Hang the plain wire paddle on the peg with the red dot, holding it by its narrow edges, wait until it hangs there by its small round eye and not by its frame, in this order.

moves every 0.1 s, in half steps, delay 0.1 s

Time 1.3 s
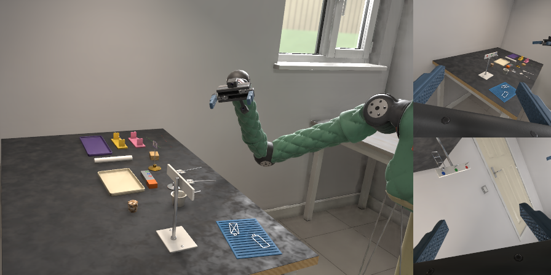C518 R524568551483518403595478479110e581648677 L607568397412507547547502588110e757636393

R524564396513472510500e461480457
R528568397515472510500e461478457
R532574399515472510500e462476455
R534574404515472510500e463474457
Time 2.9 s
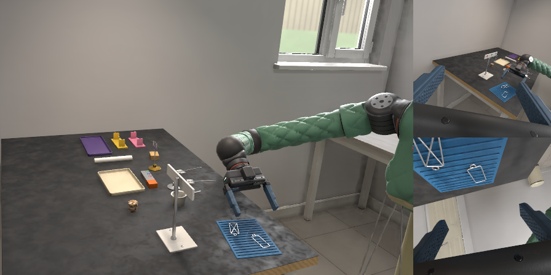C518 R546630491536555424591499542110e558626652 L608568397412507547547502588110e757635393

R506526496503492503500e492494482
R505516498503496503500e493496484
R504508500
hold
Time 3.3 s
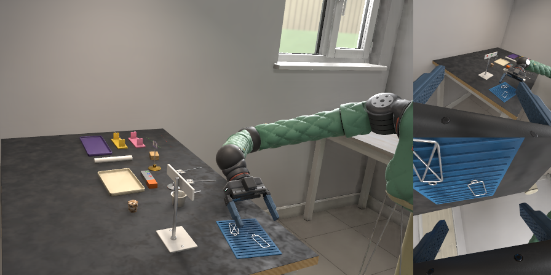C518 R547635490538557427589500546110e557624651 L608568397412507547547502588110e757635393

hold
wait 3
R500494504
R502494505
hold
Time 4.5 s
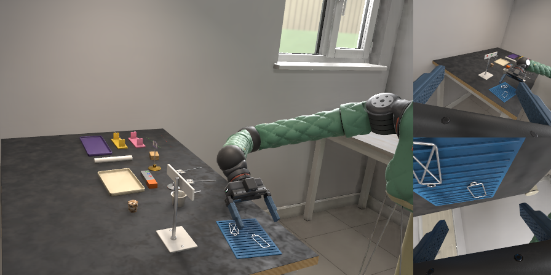C518 R548636490538558428589500546110e557624651 L608568397412507547547502588110e757635393

R505526493500500500460
R505532493500500500460
R503532497500500500471
R502526501
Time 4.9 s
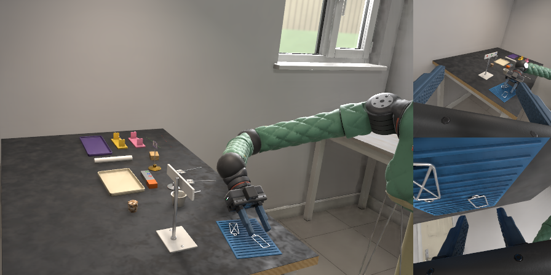C518 R549642488539558428588500547037e557627650 L608568397412507547547502588110e757635393

R501516503
R501508503
R499504502
hold
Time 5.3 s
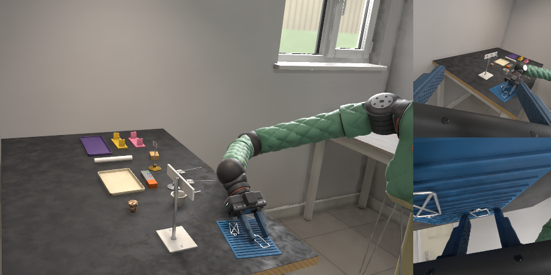C518 R549645488539558428588500547037e558628650 L608568397412507547547502588110e757635393

R501498503500500500485
hold
hold
hold
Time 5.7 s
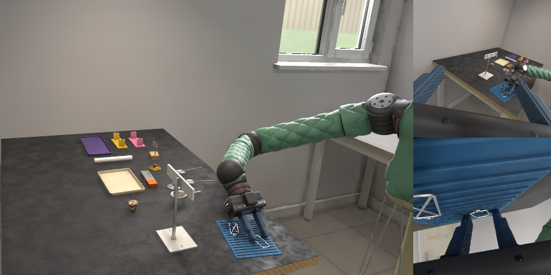C518 R549645488539558428588500547024e558629650 L608568397412507547547502588110e757635393

hold
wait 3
R499484502
R499472502499498502500
R497466501503494510500
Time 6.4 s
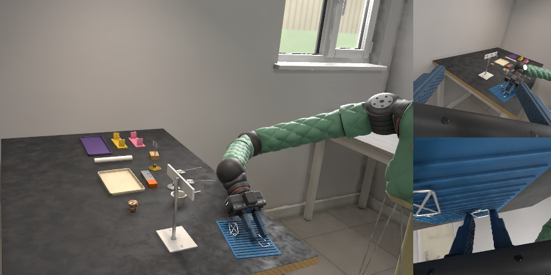C518 R549644488539558428588500547024e558628650 L608568397412507547547502588110e757635393

R497470501505486519500
R493466501509482527500
R491466501510478530500
R489464500510478530500
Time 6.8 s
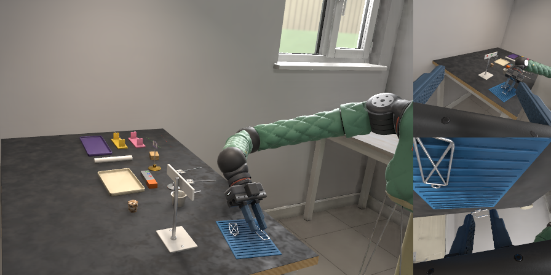C518 R547638488536566434582510556024e555623647 L608568397412507547547502588110e757635393

R487466499510478530500
R485468500510478530500
R483468500509478532500
R481470499510478530500
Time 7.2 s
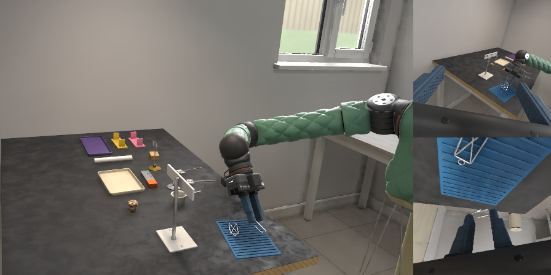C518 R544632488531577445569522569024e551616640 L608568397412507547547502588110e757635393

R480470496511476532500
R476470495511476532500
R475472497511478532500
R474474496510478530500
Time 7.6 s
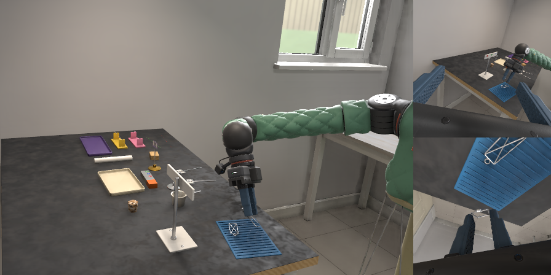C518 R539626486519588456548530582024e547607632 L608568397412507547547502588110e757635393

R474476494510478530500
R473476493510478530500
R470476494509478532500
R470478494509478532500
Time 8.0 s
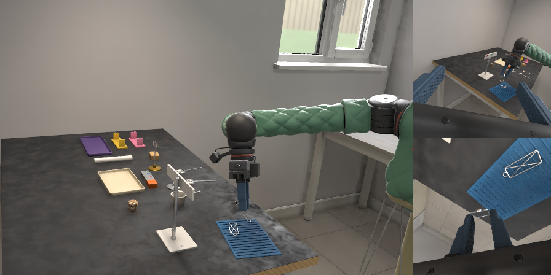C518 R534622485508593464530533590024e546602627 L608568397412507547547502588110e757635393

R471478493509478532500
R471480493509478532500
R469480492510478530500
R469482492510478530500
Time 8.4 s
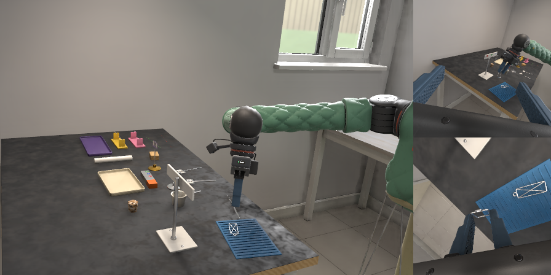C518 R528618483493595470508531595024e544595623 L608568397412507547547502588110e757635393

R467482491511478532500
R469484492509478532500
R469484492509478532500
R469486492509478532500
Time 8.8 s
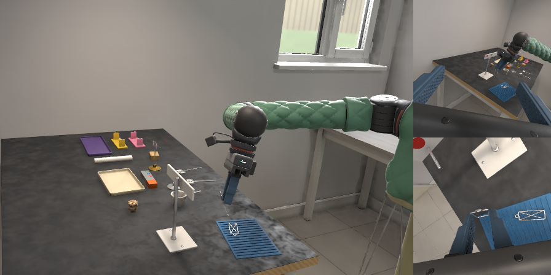C518 R521615480477594474487523596024e544590619 L608568397412507547547502588110e757635393

R470486490509478532500
R471488491509478532500
R473490491510478530500
R475492492509480527500
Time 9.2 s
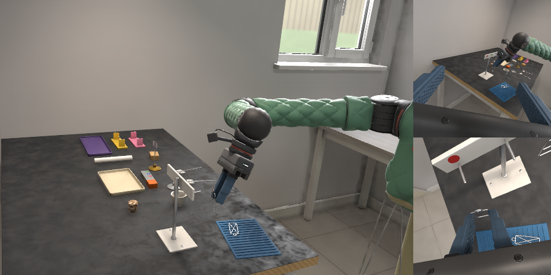C518 R514613478459588475466510593024e543585616 L608568397412507547547502588110e757635393

R479494494507482525500
R484494496505488519500
R490494498503492514500
R496494500501496507500
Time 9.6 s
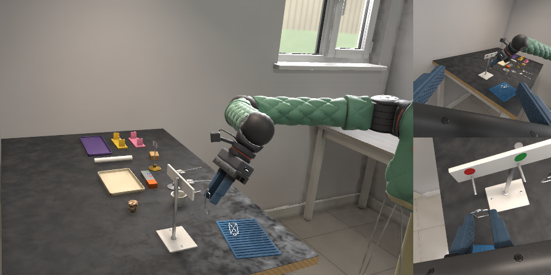C518 R511613476450583475457501590024e543583616 L608568397412507547547502588110e757635393

R499496502
hold
hold
R493498501
R486498499
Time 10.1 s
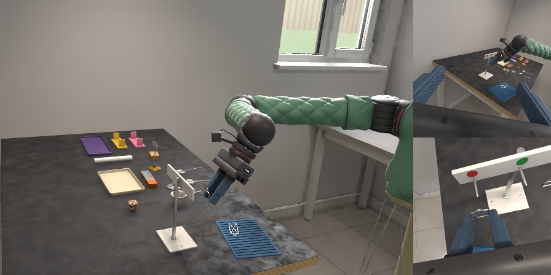C518 R510612476449582475456500590024e543583616 L608568397412507547547502588110e757635393

R483498495
R483498495
R484498496
R488498497
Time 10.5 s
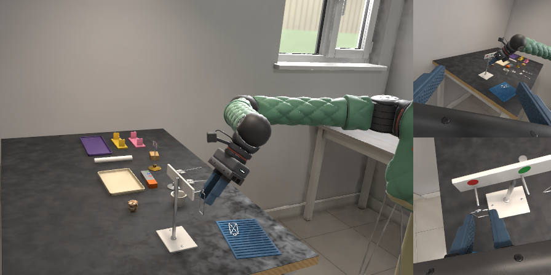C518 R507612475449582475456500590024e543583614 L608568397412507547547502588110e757635393

R490498498
R488498497
R488498497
R493500497
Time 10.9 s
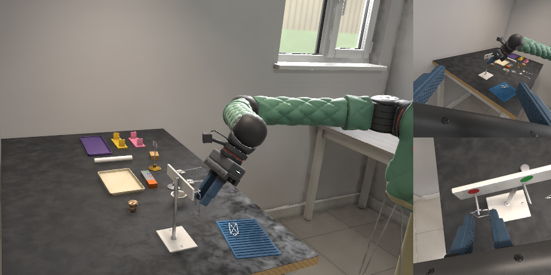C518 R504613474449582475456500590024e543583613 L608568397412507547547502588110e757635393

R494500500
R496500500
hold
hold
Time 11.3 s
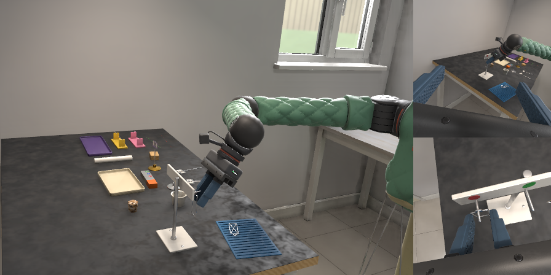C518 R503613473449582475456500590024e543583612 L608568397412507547547502588110e757635393

hold
R501498503500498500524
hold
hold
hold
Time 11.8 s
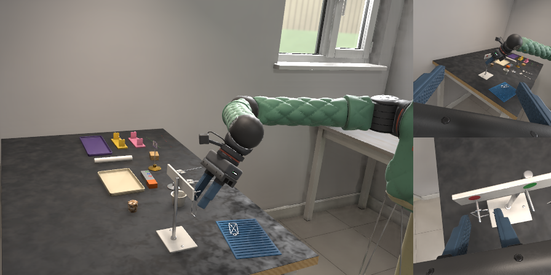C518 R503613473449582474455500589048e543583612 L608568397412507547547502588110e757635393

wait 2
R509496506
R521496513
R541494523
R560490533
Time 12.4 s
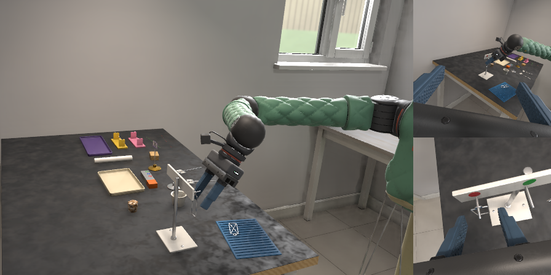C518 R505613474449582474455500589048e543583615 L608568397412507547547502588110e757635393

R572482540
R579478540
R568478536
R550482526
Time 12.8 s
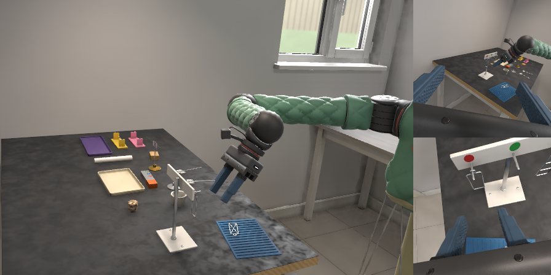C518 R518610480448582474455500589048e543582620 L608568397412507547547502588110e758635393

R530488516
R514494508
hold
hold
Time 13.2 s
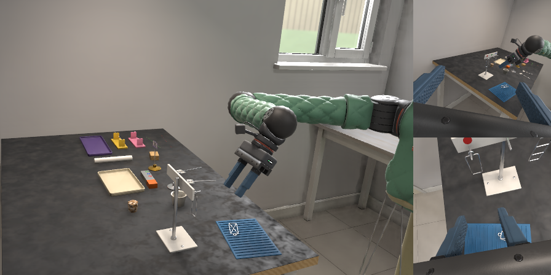C518 R525608484449582474455500589048e543581623 L608568397412507547547502588110e757635393

hold
hold
hold
hold
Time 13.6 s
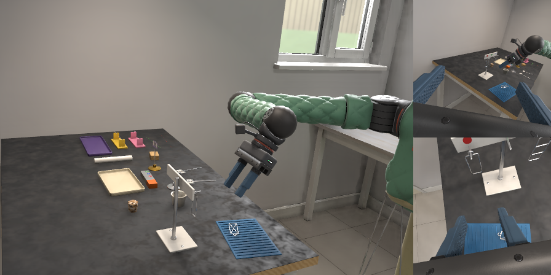C518 R525608484449582474455500589048e543581623 L608568397412507547547502588110e757635393

hold
hold
hold
hold
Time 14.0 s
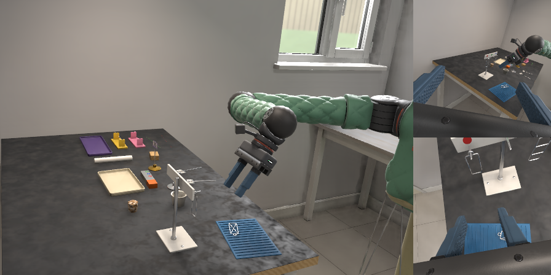C518 R525608484449582474455500589048e543581623 L608568397412507547547502588110e757635393

hold
hold
hold
hold
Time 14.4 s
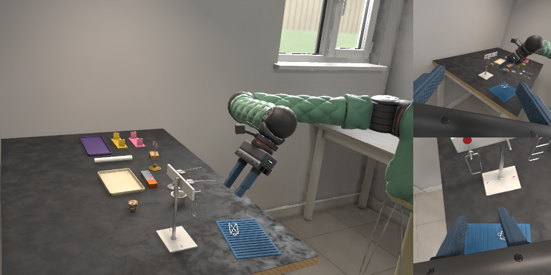C518 R525608484449582474455500589048e543581623 L608568397412507547547502588110e757635393

hold
hold
hold
hold
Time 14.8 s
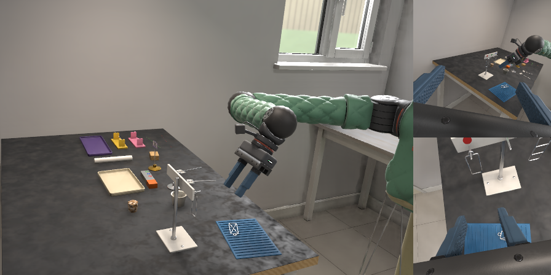C518 R525608484449582474455500589048e543581623 L608568397412507547547502588110e757635393

hold
hold
hold
hold
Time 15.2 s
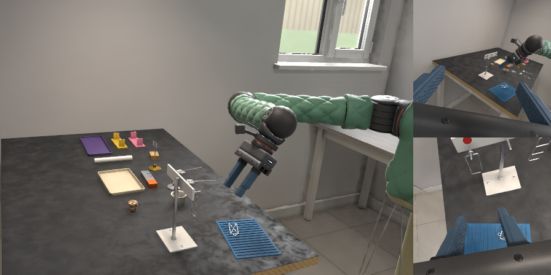C518 R525608484449582474455500589048e543581623 L608568397412507547547502588110e757635393

hold
hold
hold
hold
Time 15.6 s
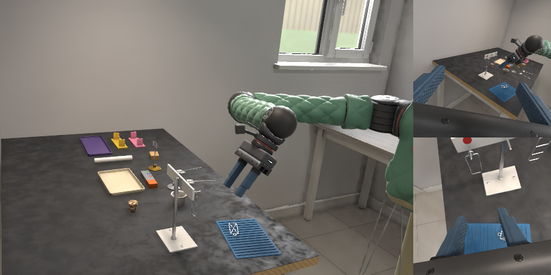C518 R525608484449582474455500589048e543581623 L608568397412507547547502588110e757635393

hold
hold
hold
hold
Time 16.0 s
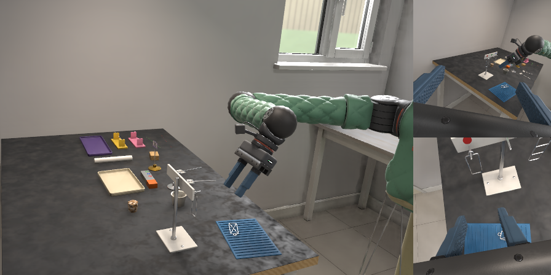C518 R525608484449582474455500589048e543581623 L608568397412507547547502588110e757635393

done
